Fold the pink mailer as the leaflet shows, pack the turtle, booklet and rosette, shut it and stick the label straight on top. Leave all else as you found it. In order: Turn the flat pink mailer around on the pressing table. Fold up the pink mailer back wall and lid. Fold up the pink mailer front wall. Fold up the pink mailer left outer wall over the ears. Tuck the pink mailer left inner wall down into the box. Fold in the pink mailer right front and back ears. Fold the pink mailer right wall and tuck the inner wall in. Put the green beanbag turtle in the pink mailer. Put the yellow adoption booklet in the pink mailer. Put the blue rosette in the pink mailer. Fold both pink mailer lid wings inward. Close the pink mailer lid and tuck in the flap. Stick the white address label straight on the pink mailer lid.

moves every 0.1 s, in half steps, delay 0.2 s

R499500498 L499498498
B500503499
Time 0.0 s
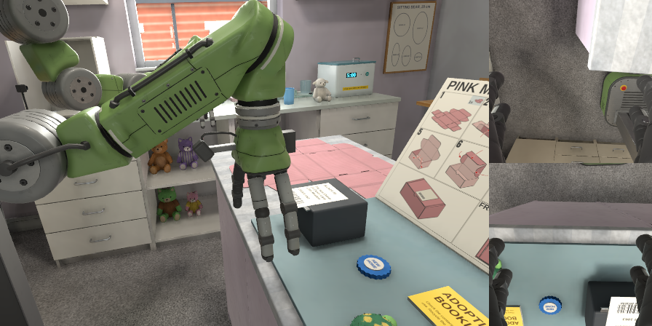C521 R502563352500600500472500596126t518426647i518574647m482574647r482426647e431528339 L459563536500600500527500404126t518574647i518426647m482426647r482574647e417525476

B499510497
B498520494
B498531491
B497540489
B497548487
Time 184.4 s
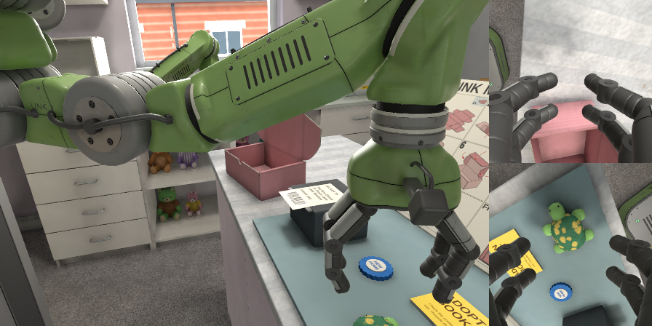C521 R533559317500600500402500521078t518453646i518547647m482547647r482453646e462518339 L483559498522598500588480542026t519521647i518479647m482479647r482521647e410528458

hold
hold
R497500502
R497518502500502500500
R498542501500506500500
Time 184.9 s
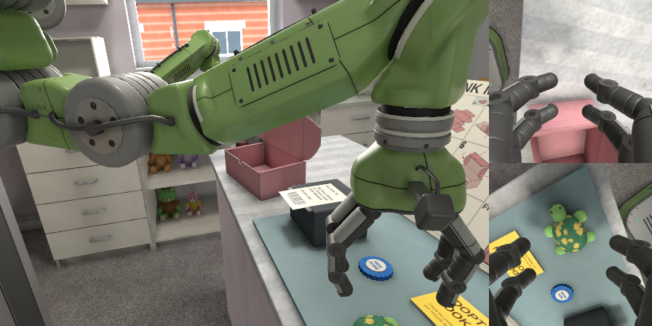C521 R534560316500600500402500521078t518453646i518547647m482547647r482453646e463518339 L483559498522598500588480542026t519521647i518479647m482479647r482521647e410528458

R498568501500508500500
R500582503500508500500
R500580503500506500500
R498566501
R497544500
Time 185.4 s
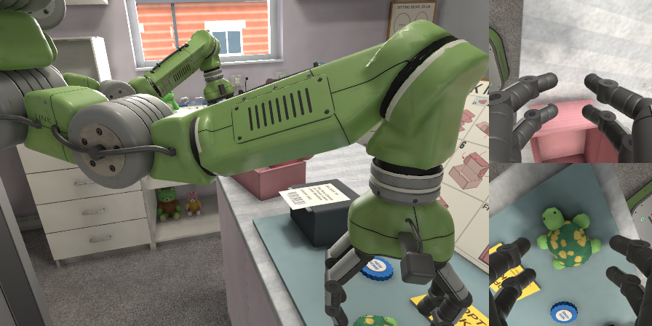C521 R534576317499600500404499527078t518453646i518547647m482547647r482453646e461526339 L483559498522598500588480542026t519521647i518479647m482479647r482521647e411528458

R497524500
R497508500
hold
hold
Rt500506500i500495500m500495500r500505500
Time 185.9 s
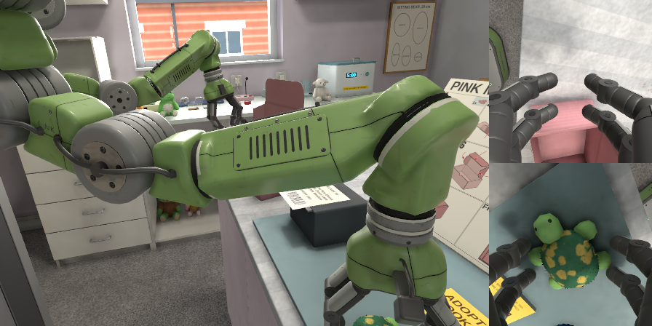C521 R534583317500600500404500527078t518453646i518547647m482547647r482453646e461529339 L483559498522598500588480542026t519521647i518479647m482479647r482521647e410528458

hold
Ri500495500r500505500
Rt500505500i500495500m500495500r500505500
Rt500505500i500495500m500495500r500505500
Rt500505500i500495500m500495500r500505500
Rt500505500i500495500m500495500r500505500
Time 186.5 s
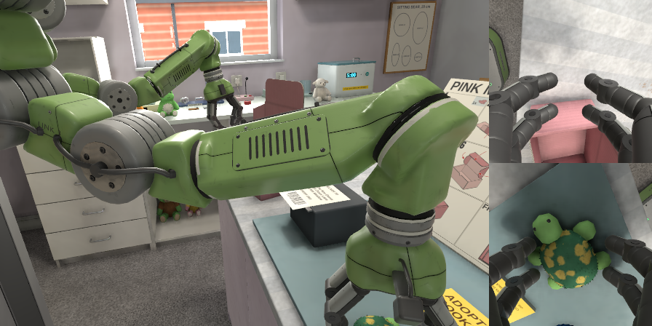C521 R534583317500600500404500527065t518460646i518541647m482541647r482459646e461529339 L483559498522598500588480542026t519521647i518479647m482479647r482521647e410528458

Rt500500501i500495500m500495500r500505500
Rt500499500i500495500m500500499r500505500
Ri500495500r500505500
Ri500495500m500501500r500505500
Ri500495500r500505500
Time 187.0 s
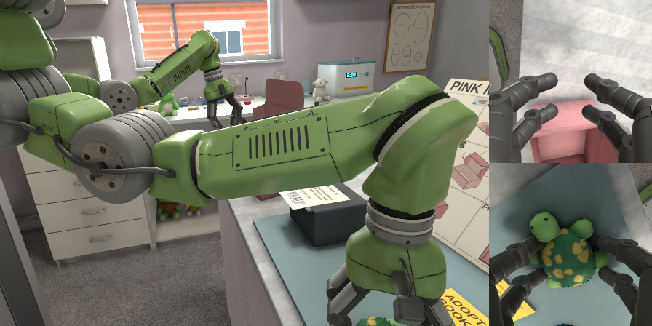C521 R534583317500600500404500527056t519462647i518534647m482538647r482466646e461529339 L483559498522598500588480542026t519521647i518479647m482479647r482521647e410528458

Ri500495500r500505500
Ri500495500r500505500
Ri500495500r500505500
Rt500503500i500495499m500495500r500504499
Rt500508499i500489497m500488498r500510497
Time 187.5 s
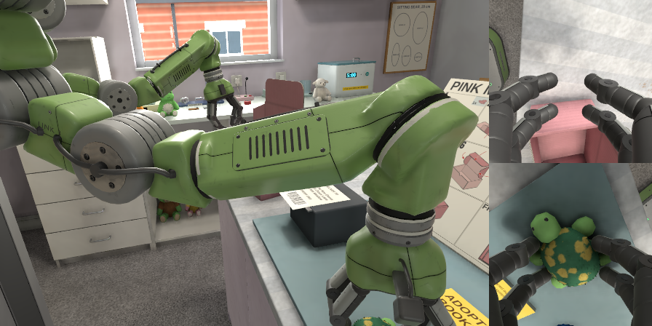C521 R534583317500600500404500527050t519462646i518528647m482539647r482472647e461529339 L483559498522598500588480542026t519521647i518479647m482479647r482521647e410528458

Rt500513498i500483495m500482497r500517495
hold
hold
R498490501i500485495r500516495
R498476501
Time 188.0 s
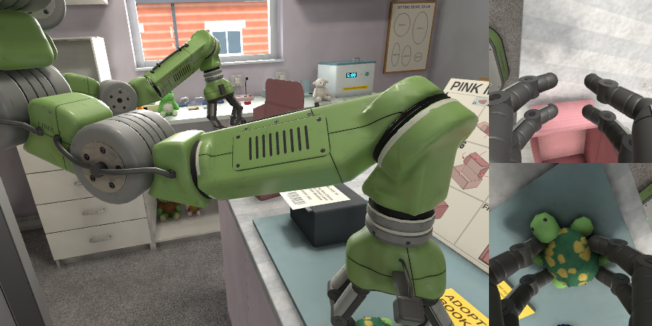C521 R534583317500600500404500527042t519467646i518525646m482534646r482474646e461529339 L483559498522598500588480542026t519521647i518479647m482479647r482521647e410528458

R497452500
R497428500i500487496
R497420500
R498428501
R498452501
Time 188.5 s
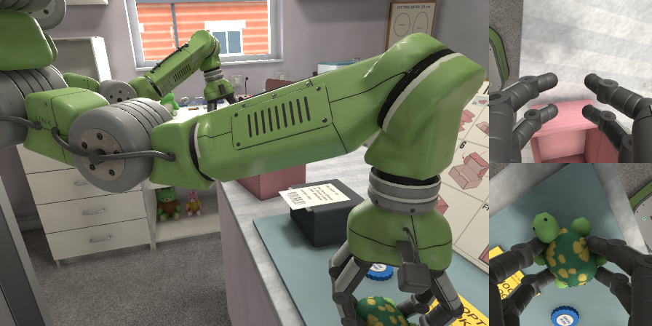C521 R534572316500600500404500527040t519468646i518523646m482533646r482476646e461526339 L483559498522598500588480542026t519521647i518479647m482479647r482521647e410528458

R497476500r500513496
R497492500500500500500
hold
hold
R499492518500504500500
R500484540499508498500
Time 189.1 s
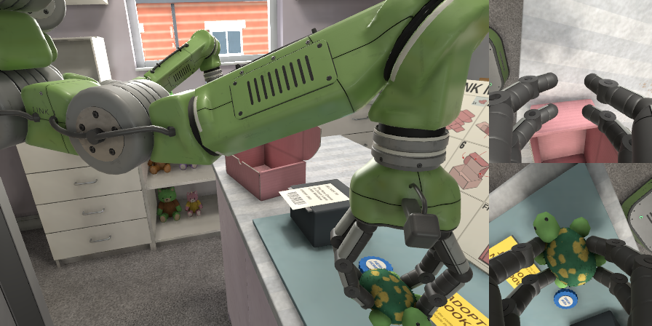C521 R534564317500600500404500527038t519469646i518523646m482532646r482477645e462520339 L483559498522598500588480542026t519521647i518479647m482479647r482521647e411528458

R501474570499512498500
R501466590498516497500r500512497
R502464602498520497500
R500466606498522497500r500511497e494484538
R495474615498526497500e495494539
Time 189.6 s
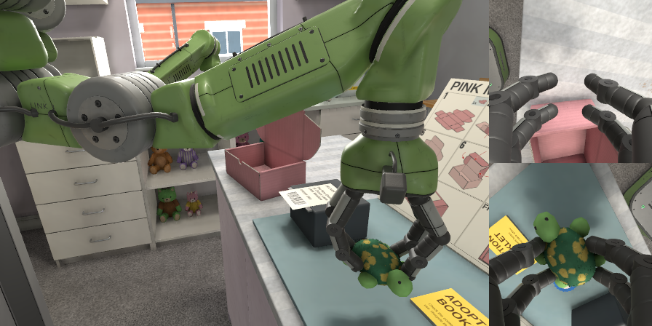C521 R535560329501600499406502535038t519469646i518522645m482531646r482477645e461517344 L483559498522598500588480542026t519521647i518479647m482479647r482521647e410528458

R489482624498532497500e492502542
R484490631498536494500i500489497e493502543
R482492635498538494500e494500545
R479496637496538495500e499494548
R478498635496538495500
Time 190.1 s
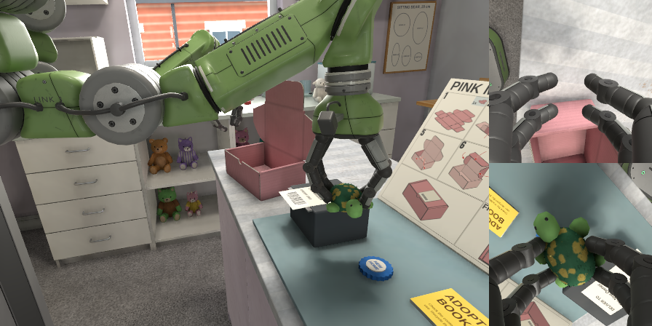C521 R534554362505600494420508560037t519469646i518522645m482531646r482477646e458516356 L483559498522598500589480542026t519521647i518479647m482479647r482521647e411528458

R475502635498536494500
R471506633499534496500i500490497
R468506633499534496500
R468508630499532496500
R465510625499524496500
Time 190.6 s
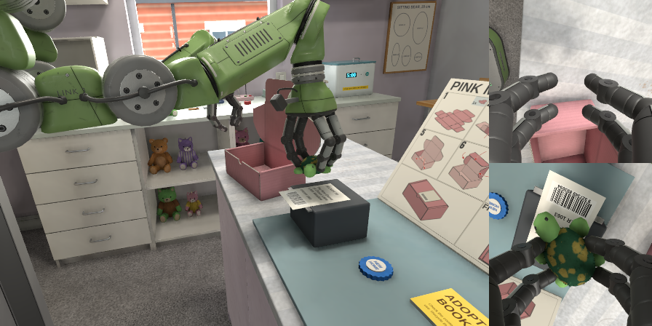C521 R528555397506599488443513581037t519469646i518522645m482531646r482477646e459511370 L483559498522598500588480542026t519521647i518479647m482479647r482521647e410528458

R461514618500516497500
R459514612
R457518606
R460522596e502502556 Le501498502
R465530582e502510552 Le501496502
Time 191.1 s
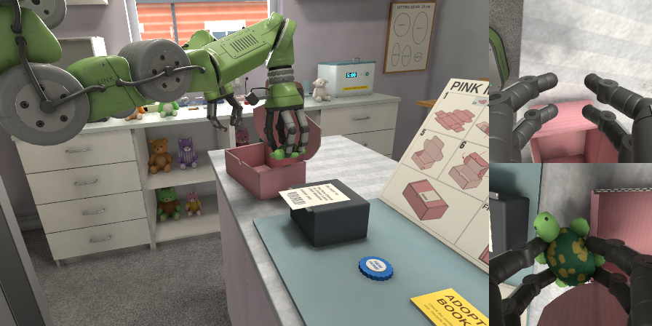C521 R519558429507599485457516589037t519469646i518522645m482531646r482477646e460507386 L483560498522598500588480542026t519521647i518479647m482479647r482521647e410528458

R476546554
R487562525
R495572506
R498572501
R497564500
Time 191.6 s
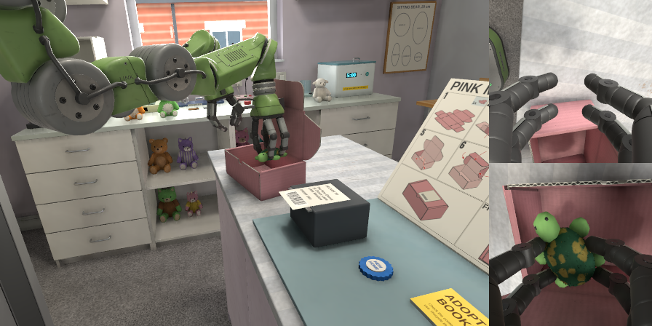C521 R513570445506599485457516589037t519469646i518522645m482531646r482477646e460512393 L483559498522598500588480542026t519521647i518479647m482479647r482521647e410528458

R497552500
R499534498m500489497
R499518498
R500506497
hold
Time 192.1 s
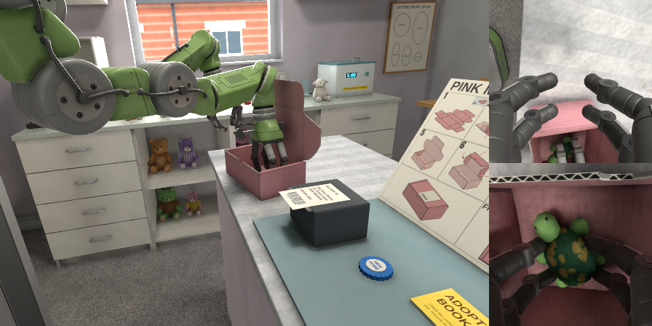C521 R513583445506599486457516589037t519469646i518522645m482531646r482477646e460517393 L483560498522598500588480542026t519521647i518479647m482479647r482521647e410528458

hold
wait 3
R499500496
hold
hold
hold
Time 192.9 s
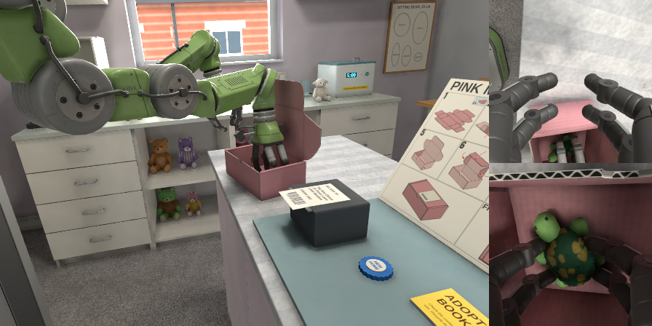C521 R513584445507599486457515589037t519469646i518522645m482530646r482477646e460517393 L483559498522598500588480542026t519521647i518479647m482479647r482521647e410528458

Rt500503499i500495499m500495499r500506498
Rt500499500i500500501m500500501r500501500
Ri500501500m500501500r500499500
Rt500498500i500502500m500502500r500498500
Rt500498500m500502500r500498500
Rt500497500i500503500m500503500r500498500
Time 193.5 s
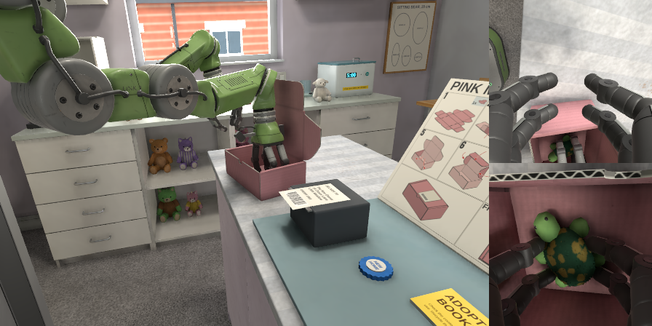C521 R513584445507599486457515589040t519467646i518523646m482532646r482476646e460517393 L483559498522598500588480542026t519521647i518479647m482479647r482521647e410528458

Rt500496500i500510500m500505500r500491500
Rt500498500i500511500r500491500
R498498497t500500501i500509501r500492501
Rm500500501
R498490497
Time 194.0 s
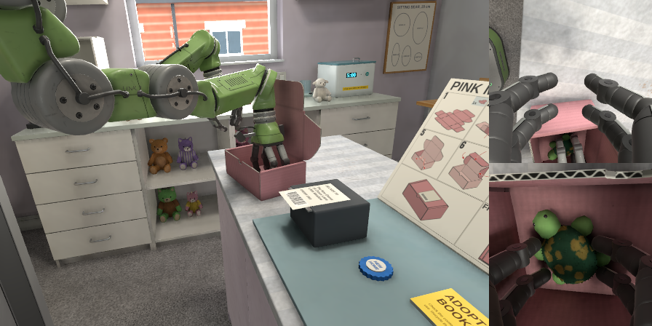C521 R513584445507599486457515589052t519463646i518531646m482536646r482469646e460518393 L483560498522598500588480542026t519521647i518479647m482479647r482521647e410528458

R499478498r500499500
R500458497m500499500
R499436498
R499418498
R499414498
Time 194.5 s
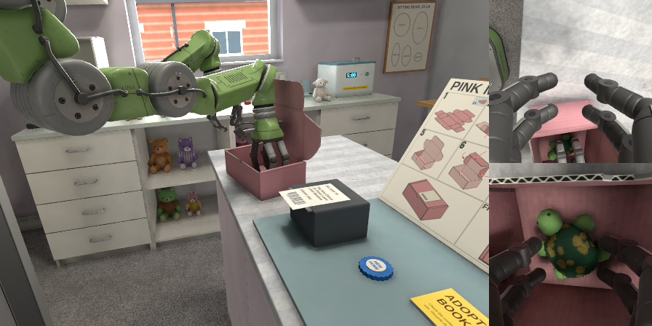C521 R513579445507599486457515589056t519464647i518536647m482536647r482464647e460514393 L483560498522598500588480542026t519521647i518479647m482479647r482521647e410528458

R499432496
R500462497
R499486498
hold
hold
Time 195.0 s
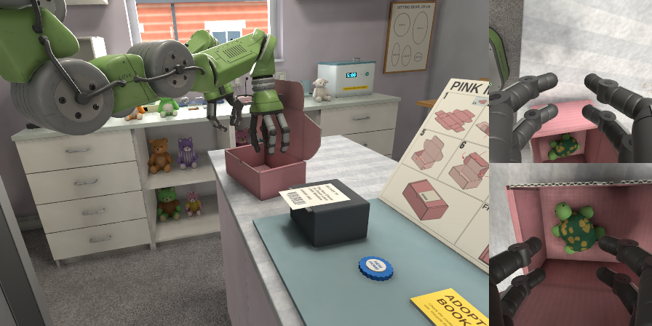C521 R513563445507599486457515589056t519464647i518536647m482536647r482464647e460507393 L483559498522598500588480542026t519521647i518479647m482479647r482521647e410528458

hold
R508494474500498500500t500495500i500505500m500505500r500495500
R517490447t500489500i500511500m500511500r500489500
R530486411500496500500t500487500i500513500m500513500r500487500
R541482386500492500500
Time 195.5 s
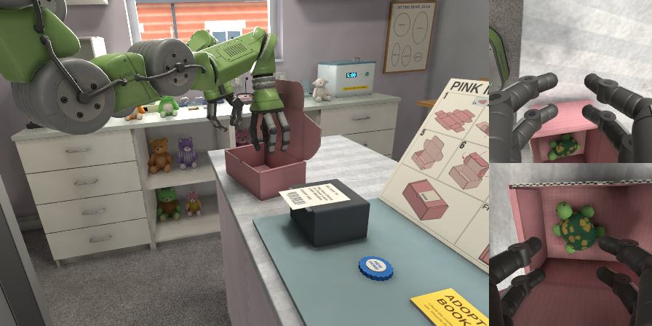C521 R514562442507599486456516589060t519462647i518538647m482538647r482462647e460508390 L483560498522598500588480542026t519521647i518479647m482479647r482521647e410528458

R547480371500486503500
R551480368500480503500
R554486366500468503500
R555490365501454504500
R554492363500446507500
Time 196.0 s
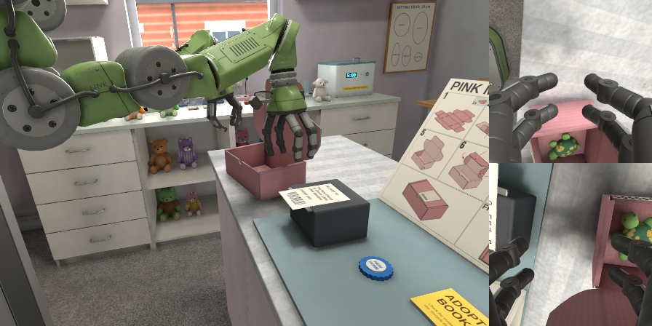C521 R524558416507599488448514584082t519451647i518549647m482549647r482451647e459510377 L483559498522598500588480542026t519521647i518479647m482479647r482521647e410528458

R554494363502444506500
R557498364502442506500
R560500364501440504500
R561500365501440504500
R561504368502440506500
